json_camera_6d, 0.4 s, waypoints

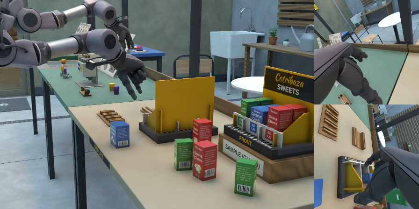R -64 -41 1322, 44 88 16, 25 -29 92, 50, tips 15 2 125, 24 91 126, 5 44 74, -11 40 66, -27 38 59. L -139 -253 1814, 19 91 36, -25 40 -88, 96, tips 15 12 123, 26 -105 124, 5 -106 125, -16 -106 122, -40 -102 103. Base. Camera 460, 1 -97 -25
{"right": {"position": [-0.064, -0.041, 1.322], "rotation": [-0.862, 0.370, 0.348, 0.249, -0.288, 0.925], "gripper": 0.050, "thumb": [0.015, 0.002, 0.125], "index": [0.024, 0.091, 0.126], "middle": [0.005, 0.044, 0.074], "ring": [-0.011, 0.040, 0.066], "little": [-0.027, 0.038, 0.059]}, "left": {"position": [-0.139, -0.253, 1.814], "rotation": [0.949, -0.079, -0.306, -0.251, 0.400, -0.881], "gripper": 0.096, "thumb": [0.015, 0.012, 0.123], "index": [0.026, -0.105, 0.124], "middle": [0.005, -0.106, 0.125], "ring": [-0.016, -0.106, 0.122], "little": [-0.040, -0.102, 0.103]}, "base": [0.000, 0.000, 0.000]}

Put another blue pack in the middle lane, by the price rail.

{"right": {"position": [-0.115, -0.015, 1.291], "rotation": [-0.891, 0.452, 0.032, -0.115, -0.294, 0.949], "gripper": 0.050, "thumb": [0.015, 0.002, 0.125], "index": [0.024, 0.091, 0.126], "middle": [0.005, 0.044, 0.074], "ring": [-0.012, 0.040, 0.066], "little": [-0.027, 0.038, 0.059]}, "left": {"position": [-0.139, -0.253, 1.814], "rotation": [0.948, -0.078, -0.307, -0.252, 0.401, -0.881], "gripper": 0.096, "thumb": [0.015, 0.012, 0.123], "index": [0.026, -0.105, 0.124], "middle": [0.005, -0.106, 0.125], "ring": [-0.016, -0.106, 0.122], "little": [-0.040, -0.102, 0.103]}, "base": [0.000, 0.000, 0.000]}
